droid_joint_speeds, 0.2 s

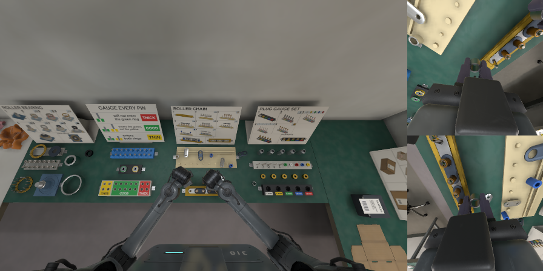R joints -11 11 -42 104 -6 -88 -41, 256 -38 100, 0 0 -100, 100 0 0, 24. L joints -17 11 -31 108 0 -87 -28, 269 101 100, 0 0 -100, -86 -50 0, 24. Torso joints 642. Base. Head 0 69. Camera 216 0 950, 36 0 -93, 0 -100 0

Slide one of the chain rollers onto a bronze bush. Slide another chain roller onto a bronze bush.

[-0.02, 0.03, -0.03, 0.02, 0.01, 0.01, 0.02, 0.82, 0.00, 0.00, 0.00, 0.00, 0.00, 0.00, 0.00, 0.82, 0.000, 0.000, 0.000, 0.00, 0.00, 0.00]
